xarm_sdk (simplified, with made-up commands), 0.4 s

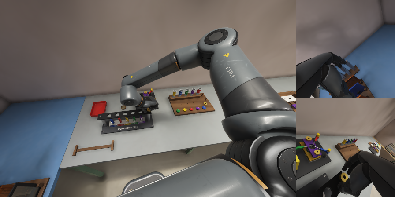R 476 -138 146, 0 -5 -100, 26 -97 4, 33, tips 17 22 124, 26 71 125, 6 71 124, -13 40 66. L 349 603 287, 0 0 -100, -23 -97 0, 96, tips 17 13 122, 29 -106 123, 6 -107 125, -18 -107 121. Base. Head -17 48. Camera 126 -23 650, 64 -20 -74, -30 -95 0
right.set_servo_cartesian([476.4, -137.6, 145.9, 177.6, 0.9, 14.8])
right.set_gripper_position(294)
right.move_thumb(17.1, 21.6, 123.7)
right.move_index(25.8, 71.5, 124.7)
right.move_middle(5.6, 71.3, 124.3)
right.move_ring(-13.1, 39.8, 66.4)
left.set_servo_cartesian([348.9, 603.0, 286.7, -179.8, 0.1, -13.4])
left.set_gripper_position(850)
left.move_thumb(16.9, 12.7, 122.0)
left.move_index(29.1, -106.0, 123.5)
left.move_middle(5.6, -106.9, 124.6)
left.move_ring(-18.0, -107.0, 121.0)
base.move(0.0, 0.0, 0.0)
head.move(-17.3, 47.8)

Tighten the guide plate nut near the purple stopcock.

right.set_servo_cartesian([475.4, -137.6, 146.3, 178.4, 0.9, 67.5])
right.set_gripper_position(295)
right.move_thumb(17.0, 21.2, 123.7)
right.move_index(25.8, 71.4, 124.7)
right.move_ring(-13.4, 40.0, 66.2)
left.set_servo_cartesian([348.8, 602.8, 286.9, -179.8, 0.1, -13.4])
